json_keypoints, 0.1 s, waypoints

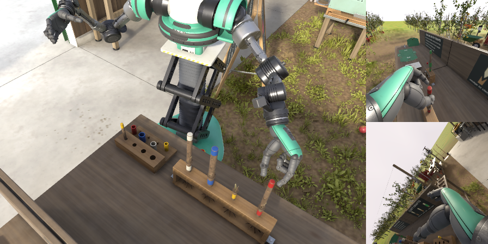R 490 -270 424, 35 94 4, 93 -34 -9, 96, tips 15 -12 123, 21 106 124, 4 106 125, -13 107 122, -28 104 102. L 666 579 304, 60 -8 -79, -28 -95 -11, 19, tips 15 -23 125, 15 -71 126, 6 -43 74, -10 -40 66, -21 -39 59. Base. Camera 1144 567 953, -61 -32 -73, -47 88 0
{"right": {"points": [447.8, -382.2, 419.2, 435.3, -249.9, 429.9, 543.7, -289.7, 418.8], "thumb": [14.9, -12.0, 123.1], "index": [21.1, 105.6, 124.2], "middle": [3.9, 106.3, 125.3], "ring": [-12.6, 106.7, 121.6], "little": [-28.1, 104.4, 102.2]}, "left": {"points": [593.1, 589.1, 398.7, 660.2, 560.5, 301.4, 671.0, 597.6, 305.7], "thumb": [14.7, -23.1, 124.5], "index": [15.4, -70.7, 125.7], "middle": [6.1, -43.1, 73.9], "ring": [-9.7, -40.3, 65.8], "little": [-21.3, -39.5, 59.5]}, "base": [0.0, 0.0, 0.000]}

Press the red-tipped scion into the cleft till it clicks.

{"right": {"points": [447.9, -382.3, 419.2, 435.4, -250.1, 429.9, 543.8, -289.9, 418.9]}, "left": {"points": [591.0, 569.2, 408.5, 658.9, 546.4, 310.3, 669.6, 583.0, 316.8], "thumb": [14.9, -23.0, 124.6], "index": [14.5, -70.5, 125.6], "middle": [6.0, -43.3, 74.2], "ring": [-9.8, -40.2, 65.7], "little": [-21.8, -39.5, 59.1]}, "base": [-0.1, 0.1, 0.000]}
